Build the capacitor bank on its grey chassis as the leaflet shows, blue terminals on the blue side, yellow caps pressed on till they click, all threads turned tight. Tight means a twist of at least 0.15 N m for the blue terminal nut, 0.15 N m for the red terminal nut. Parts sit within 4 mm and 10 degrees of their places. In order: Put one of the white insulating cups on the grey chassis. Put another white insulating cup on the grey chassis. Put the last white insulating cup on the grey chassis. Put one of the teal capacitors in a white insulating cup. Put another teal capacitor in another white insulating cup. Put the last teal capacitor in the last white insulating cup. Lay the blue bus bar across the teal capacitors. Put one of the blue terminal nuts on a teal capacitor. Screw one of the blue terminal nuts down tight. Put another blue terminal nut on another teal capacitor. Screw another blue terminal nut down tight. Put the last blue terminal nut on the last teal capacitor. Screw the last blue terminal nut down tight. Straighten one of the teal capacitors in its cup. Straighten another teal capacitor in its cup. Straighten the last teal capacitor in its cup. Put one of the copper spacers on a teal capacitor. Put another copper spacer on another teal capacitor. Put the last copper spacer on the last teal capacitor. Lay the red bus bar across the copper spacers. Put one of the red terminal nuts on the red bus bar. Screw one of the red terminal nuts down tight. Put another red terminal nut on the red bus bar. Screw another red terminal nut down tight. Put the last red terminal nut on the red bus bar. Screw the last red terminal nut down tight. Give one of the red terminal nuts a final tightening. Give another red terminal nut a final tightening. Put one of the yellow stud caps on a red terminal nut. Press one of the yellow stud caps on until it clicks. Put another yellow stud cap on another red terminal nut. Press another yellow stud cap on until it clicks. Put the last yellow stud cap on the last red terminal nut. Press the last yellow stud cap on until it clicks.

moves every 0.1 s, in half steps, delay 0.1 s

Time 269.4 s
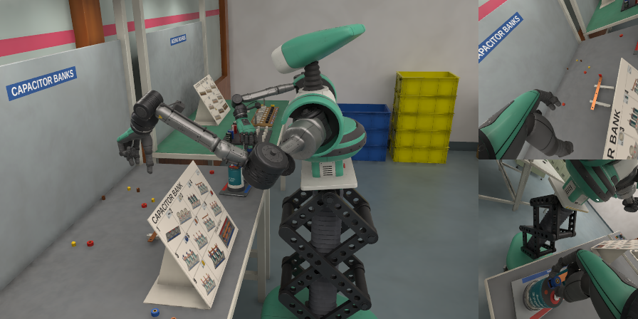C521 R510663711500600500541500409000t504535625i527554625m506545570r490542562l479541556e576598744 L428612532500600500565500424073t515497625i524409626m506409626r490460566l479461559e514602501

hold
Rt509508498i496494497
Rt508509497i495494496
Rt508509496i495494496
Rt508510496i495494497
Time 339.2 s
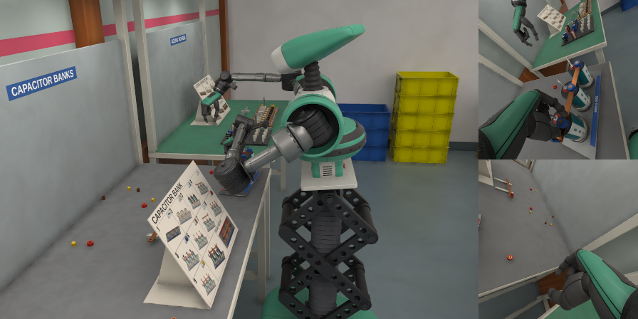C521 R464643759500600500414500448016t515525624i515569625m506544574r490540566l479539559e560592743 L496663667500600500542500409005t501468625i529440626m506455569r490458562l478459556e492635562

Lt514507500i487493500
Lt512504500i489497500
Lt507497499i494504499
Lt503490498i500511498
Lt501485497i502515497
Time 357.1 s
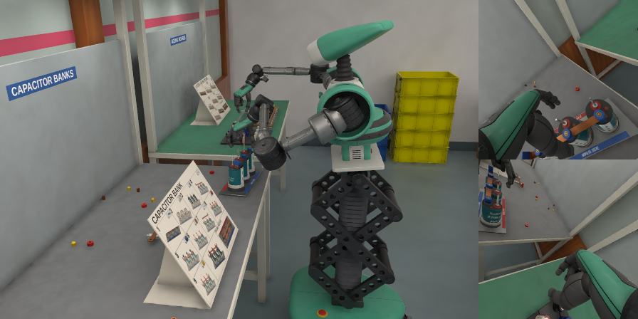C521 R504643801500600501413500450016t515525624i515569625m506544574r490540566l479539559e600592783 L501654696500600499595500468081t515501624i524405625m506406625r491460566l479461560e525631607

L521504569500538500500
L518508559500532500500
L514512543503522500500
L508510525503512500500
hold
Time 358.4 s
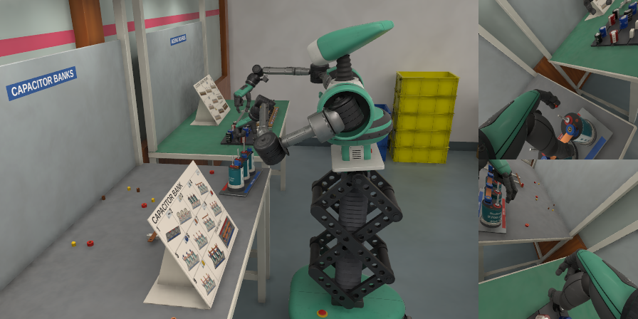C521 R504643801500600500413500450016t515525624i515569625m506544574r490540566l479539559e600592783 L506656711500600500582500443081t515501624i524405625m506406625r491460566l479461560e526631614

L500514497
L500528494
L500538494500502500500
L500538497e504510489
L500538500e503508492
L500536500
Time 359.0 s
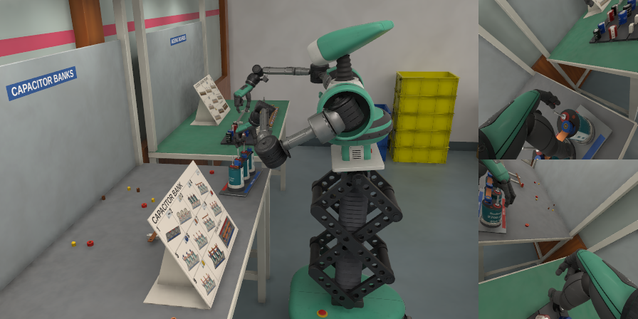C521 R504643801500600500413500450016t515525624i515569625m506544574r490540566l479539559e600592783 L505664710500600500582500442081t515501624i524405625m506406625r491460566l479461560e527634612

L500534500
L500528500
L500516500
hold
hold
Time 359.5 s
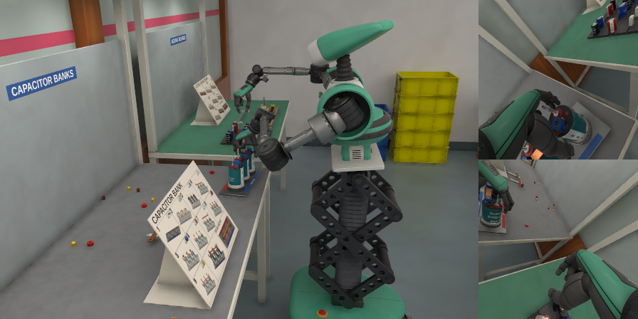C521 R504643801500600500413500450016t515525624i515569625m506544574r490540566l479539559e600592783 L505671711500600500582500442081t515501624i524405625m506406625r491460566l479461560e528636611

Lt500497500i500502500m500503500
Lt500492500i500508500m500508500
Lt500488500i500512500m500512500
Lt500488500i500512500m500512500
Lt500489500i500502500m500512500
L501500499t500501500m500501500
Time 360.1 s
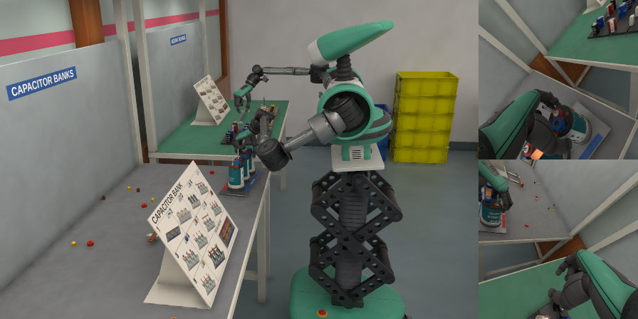C521 R504643801500600500413500450016t515525624i515569625m506544574r490540566l479539559e600592783 L505671711500600500582500442060t515490624i524415626m506417626r491460566l479461560e528636611

Lt501490500i499505500m500504499r499500498l500499499
Lt502479497i499512499m500510497r500500497l501500497
Lt502471495i499516499m500514497r500500497l501500497
Lm500514497r500500497l501500497
Lt502471494i498517498m500516496r500500497l501500497
Lr500500497
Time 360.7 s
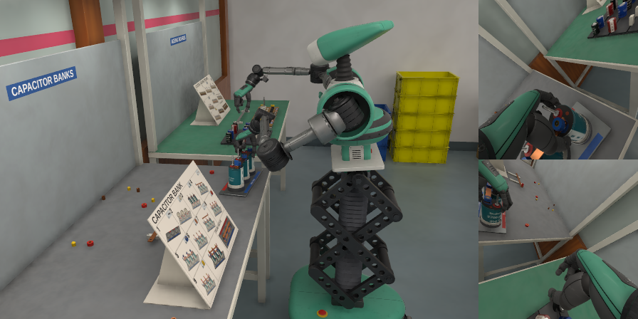C521 R504643801500600500413500450016t515525624i515569625m506544574r490540566l479539559e600592783 L505671710500600500582500442056t515488625i524416626m506418625r490460562l479461556e528636611

Lr500500497l500500498
hold
Li499517498r500499497l500499498
hold
L501500499500490500500
L501500499500478500500r499499499l500499499
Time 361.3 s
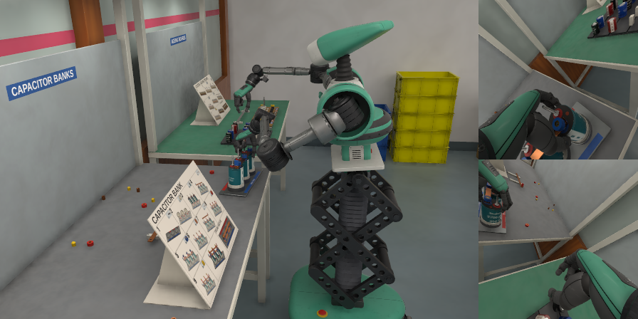C521 R504643801500600500413500450016t515525624i515569625m506544574r490540566l479539559e600592783 L505671710500600500582500442056t515488624i524416625m507418625r491459558l479460552e528636611

L500500497500470500500
L500500497500468500500
L500500497500470500500t507471494r500498499l500499499
L499500496500472500500
L500500497500480500500
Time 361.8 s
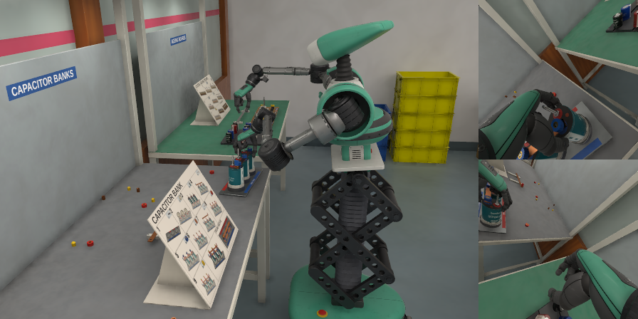C521 R504643801500600500413500450016t515525624i515569625m506544574r490540566l479539559e600592783 L505671710500600500592500462056t510488624i525417625m508417625r490458556l478459551e530637616

Lt510471494m498517496
hold
Lt511471495
L500500500500496500500
L501500499499484499500t512471494i496516498m500515497
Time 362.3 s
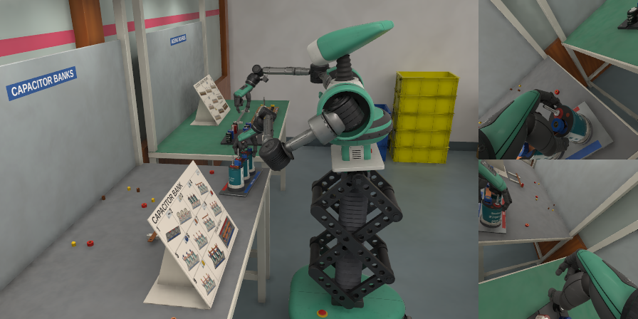C521 R504643801500600500413500450016t515525624i515569625m506544574r490540566l479539559e600592783 L505671710500600501595500470055t511488624i526417625m506419625r490457556l478458551e531638617

L501500499499474499500
L501500501500478500500t513471494
hold
hold
L501500501500494500500t515470494i495517498m499514497
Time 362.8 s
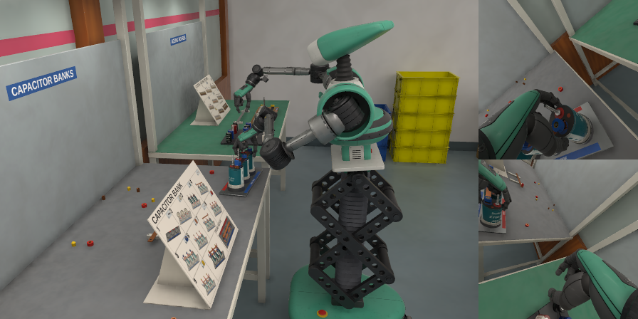C521 R504643800500600501413500450016t515525624i515569625m506544574r490540566l479539559e600592783 L505671710500600500598500480054t510487624i526417625m506420625r490457556l478458551e532638620

L501500501500488500500
L503500503500480500500
L502500506500484500500
Lt515470494m500510498
hold
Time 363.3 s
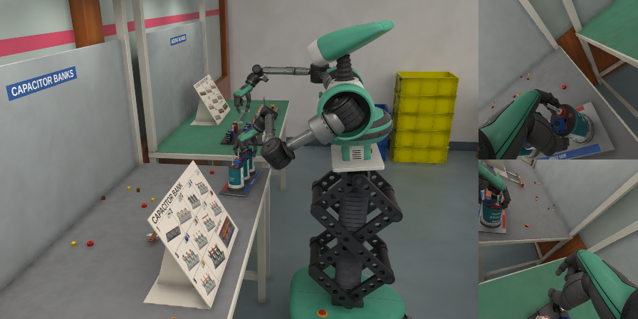C521 R504642800500600501413500450016t515525624i515569625m506544574r490540566l479539559e600592783 L505671709500600500599500489052t512487624i523417625m505422625r490457556l478458551e532638622

hold
L504498507500492500500
L502498506500484500500
L502498506500484500500
L502498506503490500500t517471494
hold
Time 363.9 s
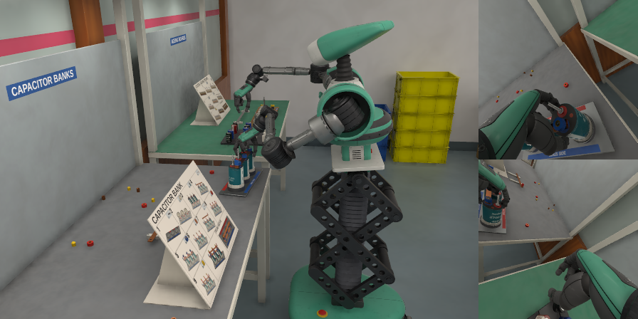C521 R504642800500600501413500450016t515525624i515569625m506544574r490540566l479539559e600592783 L505671708500600499600500496051t512486624i522417625m505423625r490457556l478458551e533638623

hold
hold
L500500503500500500500
hold
hold
hold
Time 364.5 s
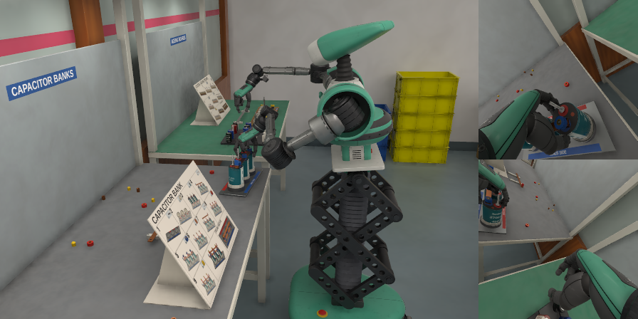C521 R504642800500600501413500450016t515525624i515569625m506544574r490540566l479539559e600592783 L506671708500600499600499496049t515485624i522417625m505426625r490457556l478458551e533639623

Lt511475494i499516498m500505498
Lt505489499i500507500m500502500
Lt500501500i500499500m500499500
Lm500499500
Lt502501500i500498500m500498500
Lt502501500i500498500m500498500
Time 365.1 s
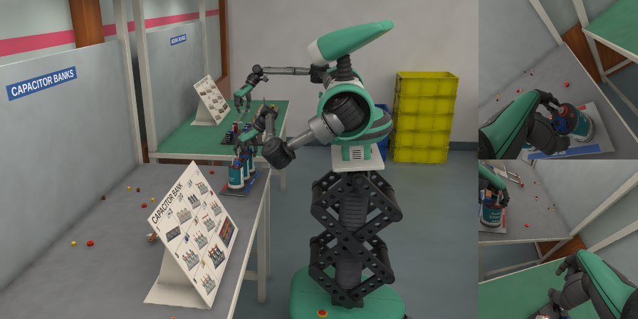C521 R504643801500600501413500450016t515525624i515569625m506544574r490540566l479539559e600592783 L505671708500600499600500496054t513488624i522415625m505423625r490457556l478458551e533639623

Lt502502500i500496500m500497500
Lt502509500i501491500m501488500r500502504l500502504
Lt502511500m502485500r500501504l500501503
Lt501507500i501496500m502490500r500502507l501502506
Lt500501500i501501500m501498500
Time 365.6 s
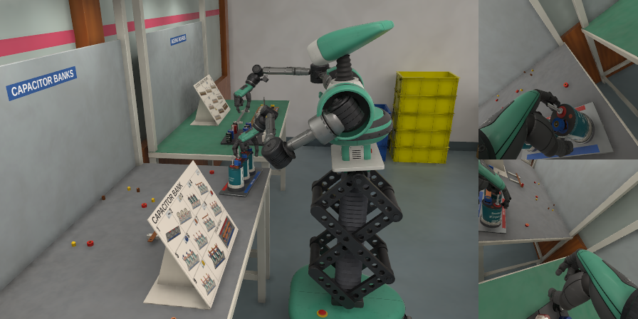C521 R504643801500600500413500450016t515525624i515569625m506544574r490540566l479539559e600592783 L505671709500600500600500496076t515498624i523406625m506409625r490459560l478460554e533639623

Li501503500r500501505l500500503
Lr500500502l500500502
Lr500500502l500500502
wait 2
L503474503500498500500e486476505
L502446506t500503500i500497500m500497500e470450508
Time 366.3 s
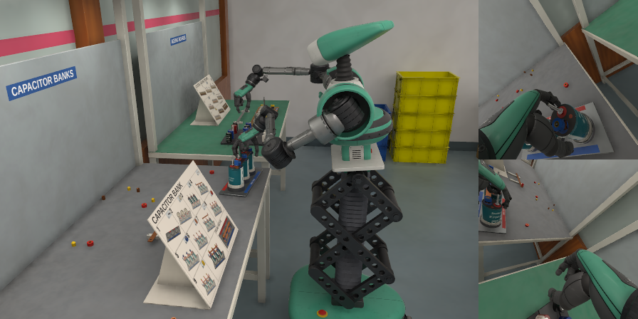C521 R504643801500600500413500450016t515525624i515569625m506544574r490540566l479539559e600592783 L505671709500600500600500496074t515498624i524409625m507409625r490460566l478461559e533639623

L502420506t500504500i500496500m500496500e457426506
L501416499500504500500e455420497
L494426481500514500500e461438474
L488446462500526500500e472468447
L484468445500532500500e478490424
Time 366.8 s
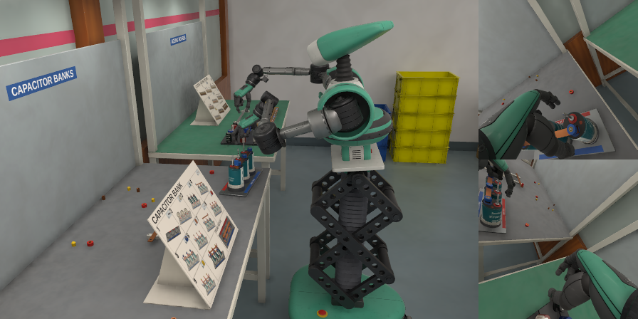C521 R504643801500600500413500450016t515525624i515569625m506544574r490540566l479539559e600592783 L505654708500600500600500494081t515501624i524405625m507405625r490460566l478461559e524623623

L481482437500536500500
L480492435500538500500
L480496438500538500500
L481500439500538500500
L481502439500538500500
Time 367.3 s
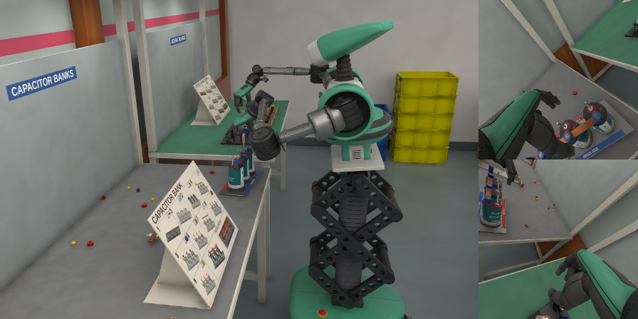C521 R504643801500600500413500450016t515525624i515569625m506544574r490540566l479539559e600592783 L501649693500600500593500463082t515502624i524405625m507405625r490460566l478461559e520622601

L483504438500538500500
L481508437501538499500
L480512435501536499500
L480516438500534500500
L483520448500528500500
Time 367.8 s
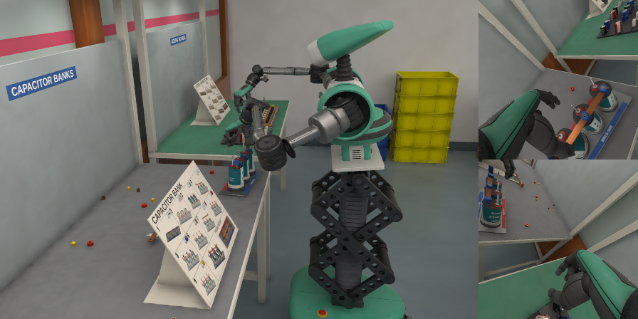C521 R504643801500600500413500450016t515525624i515569625m506544574r490540566l479539559e600592783 L495651676500600500574500432082t515502624i524405625m507405625r490460566l478461559e526622575

L488522462500520500500
L494514481500510500500
hold
hold
L500500500500500500500
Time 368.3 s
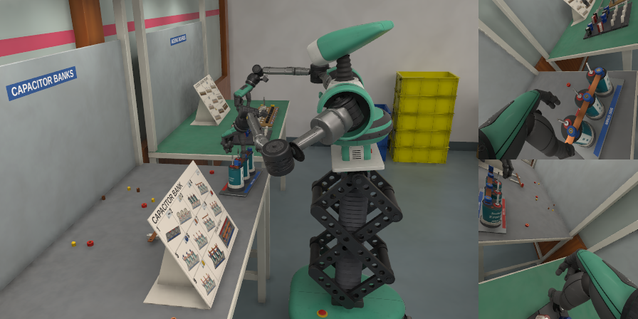C521 R504643801500600500413500450016t515525624i515569625m506544574r490540566l479539559e600592783 L493655669500600500565500424082t515502624i524405625m507405625r490460566l478461559e529622569

hold
L500508497
L499522493
L496536490500502500500
L495540491
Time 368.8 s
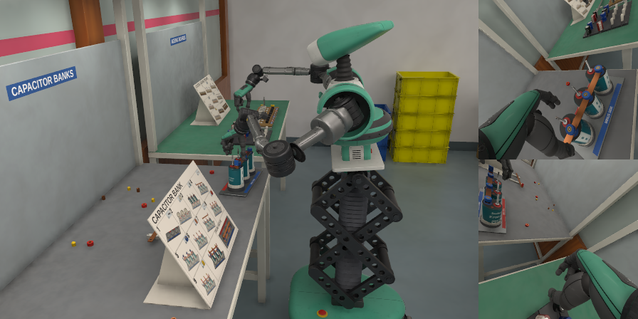C521 R504643801500600500413500450016t515525624i515569625m506544574r490540566l479539559e600592783 L493658668500600500565500424082t515502624i524405625m507405625r490460566l478461559e530623568

L496542496
L497542497
L499542499
L501536499
L500526500
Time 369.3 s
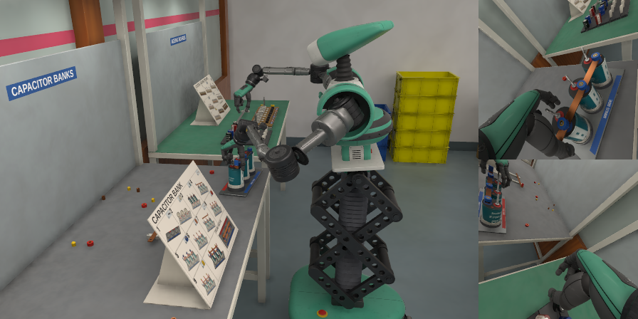C521 R504643801500600500413500450016t515525624i515569625m506544574r490540566l479539559e600592783 L492668667500600500564500423082t515502624i524405625m507405625r490460566l478461559e532627567

L500512500
hold
hold
Lt500494500i500505500m500506500
Lt500489500i500511500m500512500
Lt500488500i500512500m500512500
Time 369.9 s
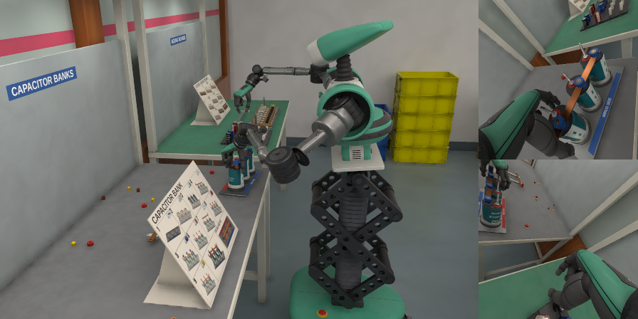C521 R504643801500600500413500450016t515525624i515569625m506544574r490540566l479539559e600592783 L492671668500600500564500423079t515500624i524406625m507407625r490460566l478461559e533628567

Lt500489500i500511500m500512500
Lt500489500i500499500m500499500
Lt500496500i499502500m500502500
Lt501486499i499508500m500508499r500500498l500500498
Lt502476496i499515499m499515497r500500497l501500497
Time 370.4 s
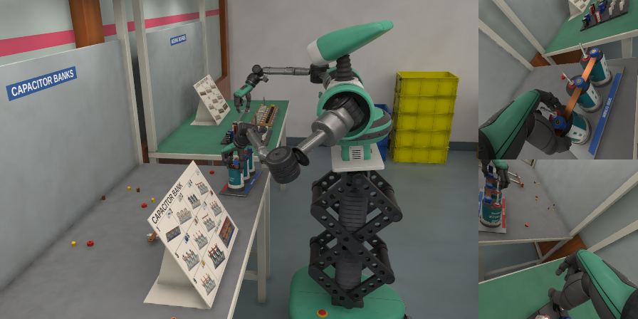C521 R504643801500600500413500450016t515525624i515569625m506544574r490540566l479539559e600592783 L492671668500600500564500423059t515489625i524414626m507415625r490460566l478461559e533628567

Lt502473495i499516498m499516496r500500497
Lt502472494i499517498m500516496r500500497l501499497
Lt502471494r500500497
Lr500500497l500500498
Lr500500497l500500498
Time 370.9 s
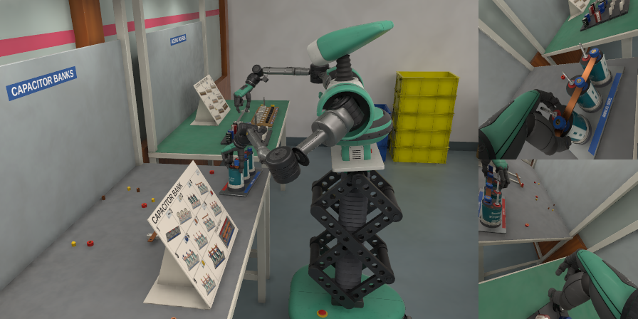C521 R504643801500600500413500450016t515525624i515569625m506544574r490540566l479539559e600592783 L492671668500600500564500423056t515488624i524416625m507417625r490460561l479460555e533628567

hold
Lr500499497l500499498
L501500499500496500500
L500500497500488500500
L500500497500480500500r499499499l500499499
L499500496500476500500
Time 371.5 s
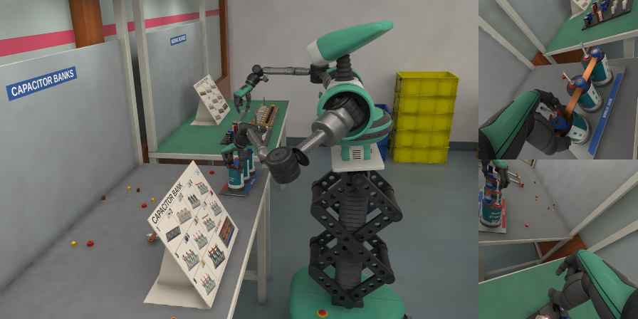C521 R504643801500600500413500450016t515525624i515569625m506544574r490540566l479539559e600592783 L492671667500600500567500425056t515488624i525416625m507417625r491459557l479459552e533629567

L499500496500480500500
Lt506472494i497516498r500498499
hold
hold
L500498497499496501500t507472495m499516497
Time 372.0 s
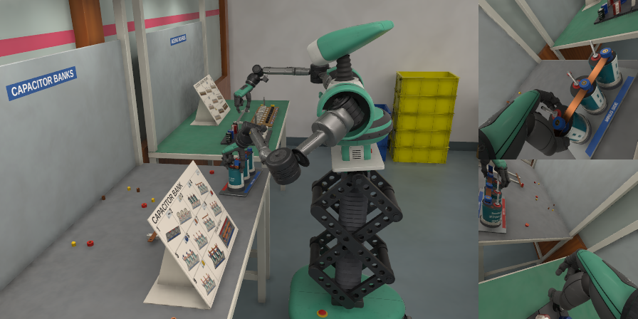C521 R504643801500600500413500450016t515525624i515569625m506544574r490540566l479539559e600592783 L492671667500600501575500434056t513487624i526416625m507417625r490457556l478458551e533630568

L499498496499488501500
L499500496500486500500
Lt508471494i496516498
hold
hold
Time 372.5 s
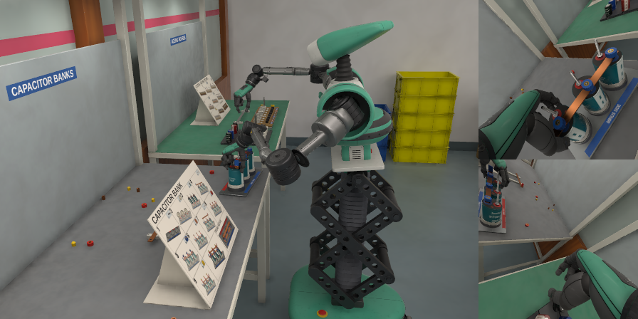C521 R504643801500600500413500450016t515525624i515569625m506544574r490540566l479539559e600592783 L492671667500600501579501438056t513488624i526416625m506418625r490457556l478458551e533630569

Lt504485499i498508500m500508499
Lt499500500i501500500m500500501
Lt499501500i500499500m500499500
Lt500501500i500499500m500499500
Lt500502500i500499500m500498499
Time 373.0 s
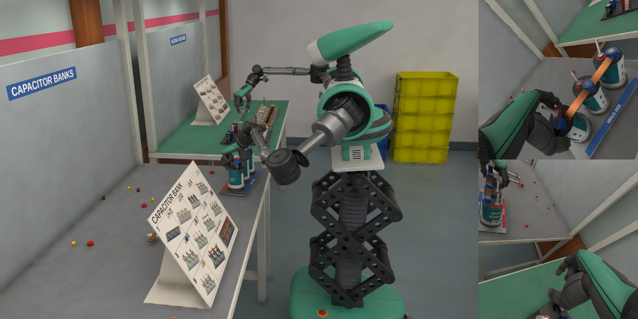C521 R504643801500600500413500450016t515525624i515569625m506544574r490540566l479539559e600592783 L492671667500600500579500439059t513489624i526414625m506416626r490457556l478458551e533630569

Lt500503500i500498500m500498500
Lt501509500i499492500m500492500r500502503l500502502
Lt501507500i498493500m500494500r500503504l501502503
Li498497500r500502506l501502506
Lt501501500i499502500
hold
